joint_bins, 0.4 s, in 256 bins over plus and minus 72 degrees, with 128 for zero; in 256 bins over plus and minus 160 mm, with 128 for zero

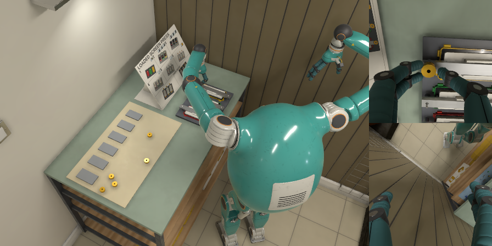R joints -20 109 66 122 -55 106 137, 267 -350 1153, 0 0 -100, 0 100 0, 126, tips 0 -75 146, 12 74 147, -12 74 147. L joints 88 29 -69 40 -97 84 -103, 633 161 861, 0 0 -100, -66 -75 0, 24, tips 0 21 145, 12 -20 146, -12 -20 146. Torso joints 471. Base. Camera -711 571 2262, 60 -15 -79, -23 -97 0

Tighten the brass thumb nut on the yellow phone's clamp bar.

128 128 128 128 128 128 128 255 128 128 128 128 128 128 128 128 128 128 126 129 125 127 128 209 54 128 130 128 128 127 128 128 127 128 128 128 128 128
